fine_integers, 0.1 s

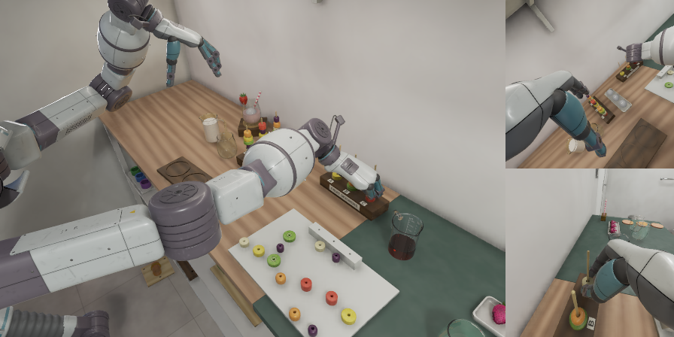R 1082 -82 76, 46 12 -88, 24 -97 0, 9, tips 25 38 153, 24 78 154, 9 56 78. L 687 274 399, 0 0 -100, -100 0 0, 119, tips 21 14 152, 30 -130 154, 6 -130 154. Base. Camera 584 -700 756, 19 78 -60, 94 -32 -11
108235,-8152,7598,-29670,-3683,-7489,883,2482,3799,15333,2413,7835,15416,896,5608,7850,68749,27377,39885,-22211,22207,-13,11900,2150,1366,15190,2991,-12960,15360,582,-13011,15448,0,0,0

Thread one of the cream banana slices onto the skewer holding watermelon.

108321,-8138,7558,-29709,-3693,-7389,0,2478,4097,15233,2504,7538,15316,897,5606,7860,68896,27371,39813,-22218,22212,2,11900,2150,1366,15190,2991,-12960,15360,582,-13011,15448,11,3,0
